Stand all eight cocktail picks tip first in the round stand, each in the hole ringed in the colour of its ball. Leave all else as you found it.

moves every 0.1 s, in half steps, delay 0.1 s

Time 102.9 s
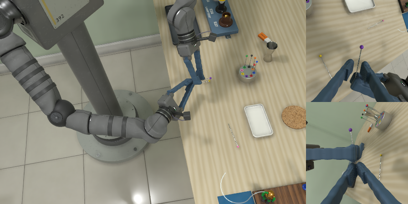C559 R507759425557509582541583463000e389737384 L514755420521584450457462418016e518687533

hold
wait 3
R500500497500500500510
R500500497500500500506
hold
hold
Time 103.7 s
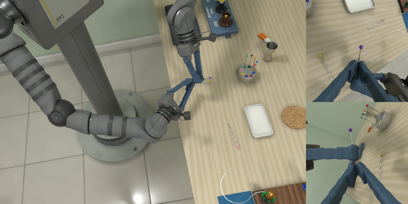C559 R507759425557509582541583463004e389737384 L514755420521584450457462418000e518687533

hold
hold
R488502495
R467508483
R468508476497504497500 L512496508497500489500
R493504475490512491500 L534490522490502472500
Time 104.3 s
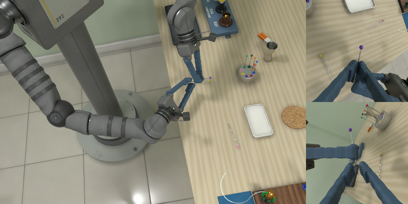C559 R505759424557509582541583463012e387737384 L514755420521584450457462418000e518687533

R532498483479520484500 L560486541484502453500
R563494490471526479500 L582484556477502436500
R586498492465530476500 L596482563474502425500
R600500494461534475500 L604482567473500416500
R612504493455536475500 L608482568477496412500
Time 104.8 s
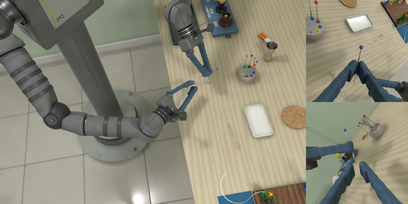C559 R512759420569514572543572445012e386739385 L527753429546567442444470422000e515693548

R620506496452538475500 L609484564479494410500
R624510494449540478500 L608490557482492416500e478550536
R627514497448538480500 L604496549485490421500e482550514
R624516497448538483500 L596506525489490438500e491544489
R619520497450534484500 L587518493492494461500e500538465
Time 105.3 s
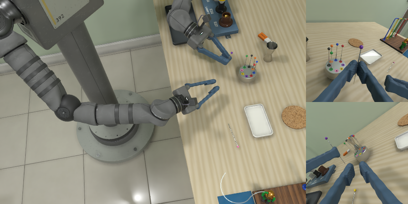C559 R532761419584520550537547420012e395738391 L546751439573530438438492422000e511700556

R607524498451532488500 L581524468e505528450
R598528497454528491500 L572526457e509520446
R575526498464524495500 L556526462500500497500e506514452
R548518498 L538524470
L522520482
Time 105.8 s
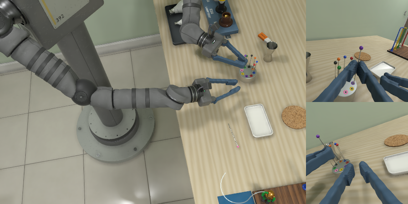C559 R552765419593524527523517404012e409733404 L561755436578514440439500421000e511706548

L511512491
hold
hold
hold
L500502500502500504500
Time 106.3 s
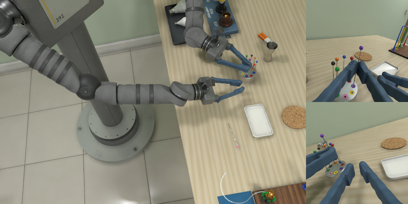C559 R555766419594525522519513403012e412732407 L564758433578514440439500421000e512707545

L500504500505500507500
L500506500505500507500
L500508500
L500510500
L500508500501500501500
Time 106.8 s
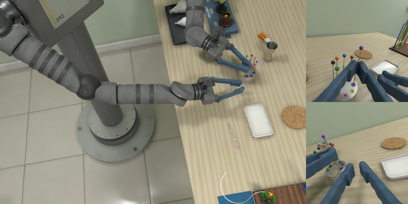C559 R555766419594525522519513403012e412732407 L564759433578518440439500421000e512706545

L500510500
L500508500
L500508500
hold
hold
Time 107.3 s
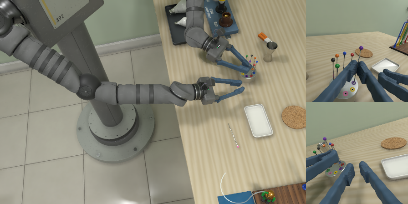C559 R555766419594525522519513403012e412732407 L564760433578519440439500421000e512706545

hold
hold
L500516500
L500532500
L500540500
L500536500
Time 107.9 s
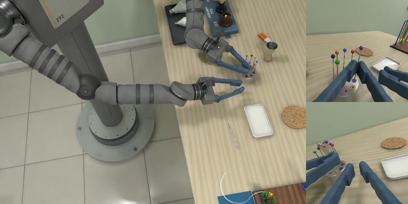C559 R555766419594525522519513403012e412732407 L564763433578519440439500421000e512707544

hold
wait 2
L500502500
hold
hold
R488498492 L500500500500500500510
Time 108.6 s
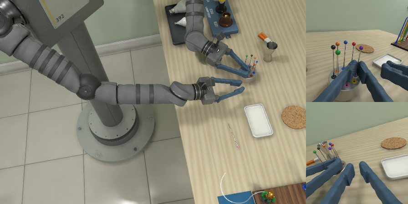C559 R555766419594525522519513403012e412732407 L564767433578519440439500421000e511710543

R475494486
R462492479
R452490478e448516439
R448488477 L500500500500500500505
R442486474 L499500501
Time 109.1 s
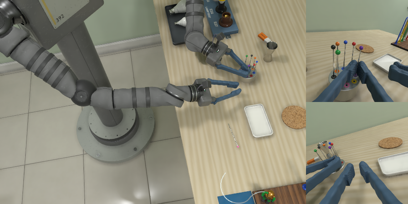C559 R551765416594525521519512403012e407733401 L564767433578519440439500421000e511710543

R439486472 L490498508
R436484469 L481494515
R433484466 L463486529500500500492
R430484467 L447478541
R429482465 L436474550e494484554
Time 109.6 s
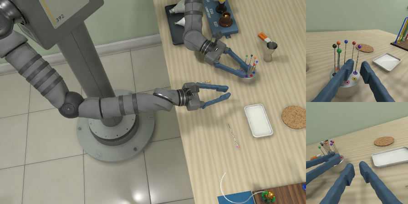C559 R540763411594525521519513403012e395739392 L562766435578519440439500421016e511710545

R429482465 L433468547
R427482464 L447454511503502503500
R427484464 L463440466507506507500
R427484464 L479434419510508509500
R427484461 L486438387513512512500
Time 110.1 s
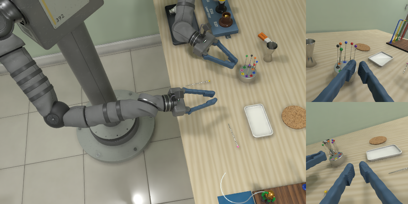C559 R526760404594525521519512403012e381742385 L551759440577520440438500421006e510706553

R427484464 L489448366516512515500e528464404
R427484464 L493460353518514516500e528460385
R429482465 L495472342519516517500
R429484465 L496486335519516517500
R430484467 L498498330519516517500
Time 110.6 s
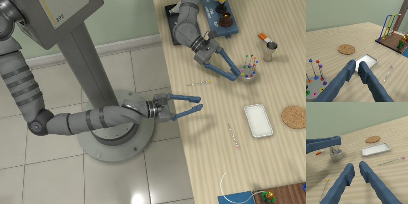C559 R512757397594525521518513403012e367743379 L549750416570533436432502427006e515700535

R433484466 L496512329518516519500
R436484466e436476463 L499528332518516519500
R439486469 L499542334518518519500
R443486470 L500560343516516518500
R446488473 L500574351515516516500
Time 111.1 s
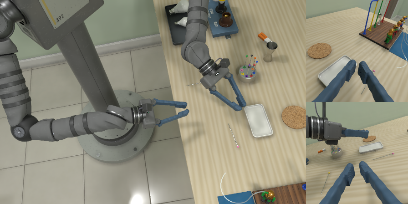C559 R499753390594525521518512403012e352739371 L549754381556550435424502435006e512694499

R451488474 L498592368513514515500
R455490478 L499600385512512511500
R468492485 L499578421507508507500
L499546453
hold
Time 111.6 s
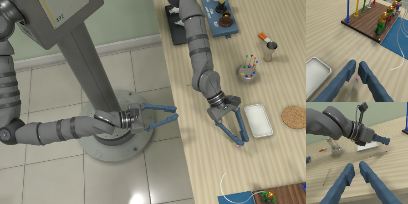C559 R490752385594525521519513403012e345735368 L549770358546560435418500442006e497699473

hold
hold
L501502501
L501502501500500500494
L501506501
L500512503
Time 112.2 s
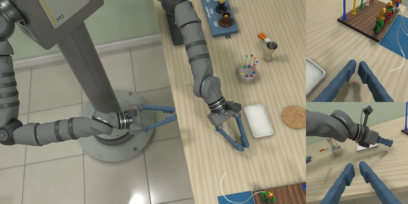C559 R490751385594525522519513403012e344735368 L549771357546560435418500442006e495699472

L499518501
L499520501
L499520501
L500520503
L500522503
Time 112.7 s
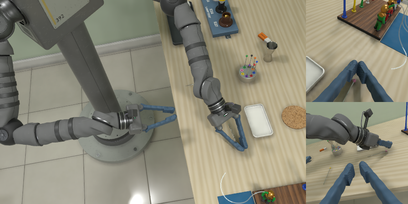C559 R490751385594525522519513403012e345735368 L549774357546560435418500442000e494702472

L500522503
L497518503
L496510504
L495504509501500501500
L492502515503502503500
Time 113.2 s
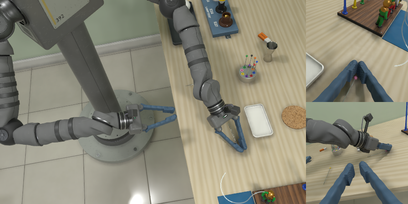C559 R490751385594525522519513403012e345735368 L549778357546560435418500442000e493704471

L486500528509504505500
L479502541513508509500
L473502551519510512500
L470504559522512515500e543448539
L468502562523512516500
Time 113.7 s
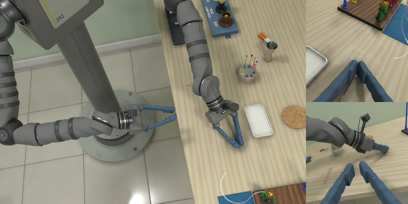C559 R490751385594525522519513403012e345735368 L546778363542565437417500445000e499700477

L466504564525512514500
L466502564525512514500
L466504564525514514500
L466504564526514516500
L468502562526514516500
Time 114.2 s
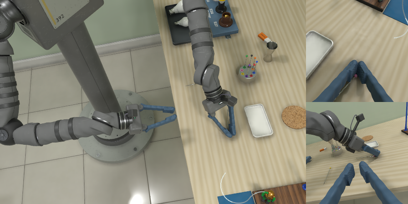C559 R490751385594525522519513403012e345735368 L540779374531577445413501451000e505691484

L468502562526512513500
L468502562526512513500
L468502562526512513500
L466504561526512513500
L474502549520510510500e509482514
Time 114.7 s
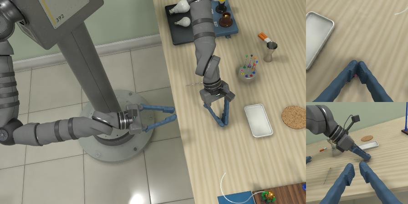C559 R490751385594525522519513403012e345735368 L533779387519589458409500459000e509686490

L481502536515508508500
L490500523
L494502513506502503500
L497494503
L501486496
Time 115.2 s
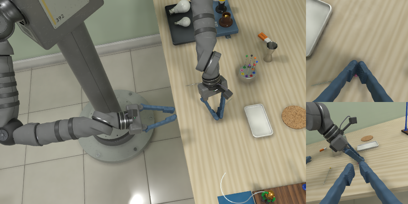C559 R490751385594525522519513403012e345735368 L530779393514592464407500463000e510684492

L504470493
L504458493
L503462494
hold
hold
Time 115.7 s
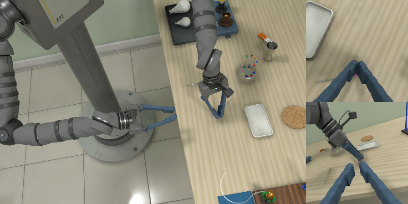C559 R490751385594525522519513403012e345735368 L531774392514593465407500463000e510681492

hold
L500498500
hold
R500498503500500500504 L500498500501498501510
R503486511508500500500 L505494507502478510507
R508472521518502501500 L506488514502450521500
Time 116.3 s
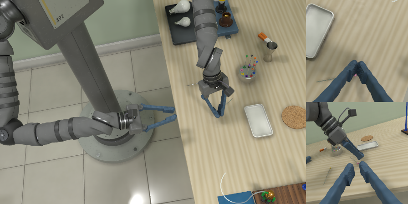C559 R490751385594525522519513403012e345735368 L531773392513593466408499461000e510681492

R513464533528502501500 L511484524506420532500e494476486
R516466542537502504500 L514484529508396539500e492472479
R518474549543502504500 L517486535511380542500e487470472
R520482553547502505500 L517490537512368540500e486476468
R521490554548500503500 L519494539515362538500e481480464
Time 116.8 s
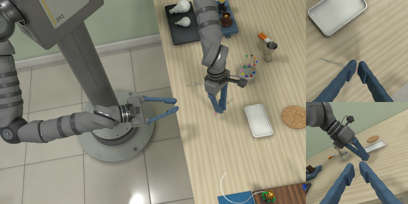C559 R492746392594522525517533407014e347738371 L533770397510597476444485418004e510678489

R520496556550500505500 L519500539517358535500e478490461
R521500554547500505500 L519504536517360529500e480508463
R521500551547500505500 L517510535518364525500e480524466
R519500547543500506500 L516520533518376519500e480536468
R516500542538500505500 L513526531518390513500
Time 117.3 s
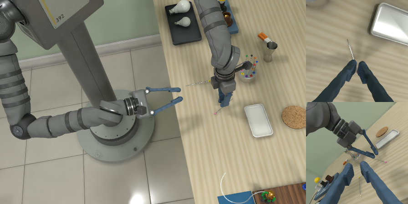C559 R496745403594515532515563424016e353746379 L537771405503600494541493409004e506678482

R511498529 L508524521515422508500
R505498518514500502500 L505514513
L502506504504480501500
hold
hold
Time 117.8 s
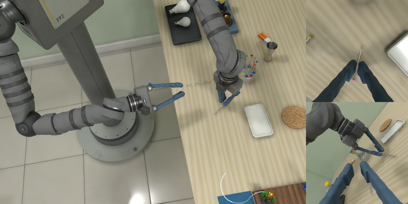C559 R498745407593514533514571431016e354748381 L538774407500600500569500428004e503682478

L500500500
L497502497
L478510477500506500500
L452520451500512500500
L444528446500514500500
R500500500 L453530457
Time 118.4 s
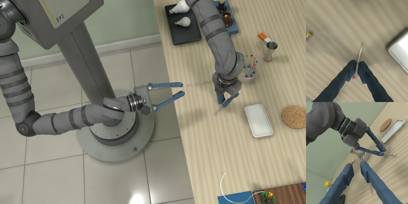C559 R498745407593514533514571431016e354748381 L536775405500600500568500427004e502683476

L473528476
L487526488
L491520495
L491512495
L491508495500500500497
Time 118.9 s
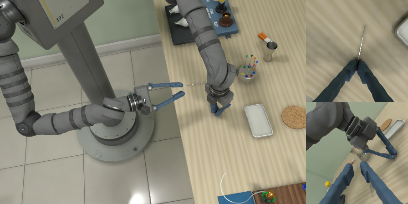C559 R498744407593514533514571431016e354748381 L530780399500600500565500424003e497687471

hold
hold
hold
hold
hold
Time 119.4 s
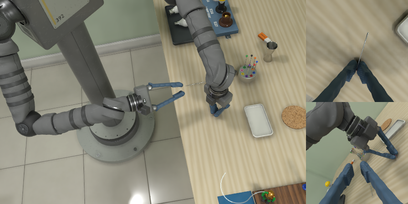C559 R498744407593514533514571431016e354748381 L529780399500600500565500424001e497687471

hold
R508504510508500500500 L499496501
R515508519517502502500 L497482503499496501500
R521512530526504502500 L498464509487482505500e539454546
R523514537531506504500 L498446514474466511500e565432586
R526518543536506503500 L495438523461448519500
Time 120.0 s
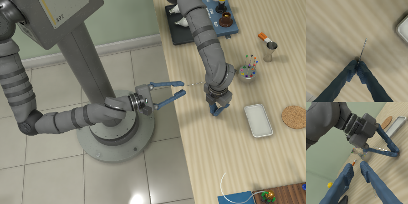C559 R499745409593512534513576436016e356750384 L528778399500600499567499425000e499685472

R529518545540506504500 L493434529453434528500
R532518548540506504500 L490434532447424538500
R534518549541506505500 L490434534444420547500
R534518549543504504500 L489436536445420555500e551496679
R534520549543504504500 L489438536445422561500e538516672
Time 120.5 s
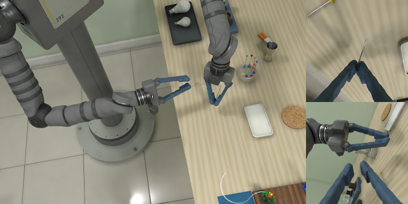C559 R505748418594506532509589456016e360756395 L527767404491594468591495459000e513674499

R535518545540504504500 L490440534448428566500e523534662
R536518544537504504500 L493444534451434569500e513550649
R536514538533504503500 L494448533457444569500e504564633
R540512531528502501500 L497454530463454561500e494572614
R553508513521502500500 L500466521474470544500
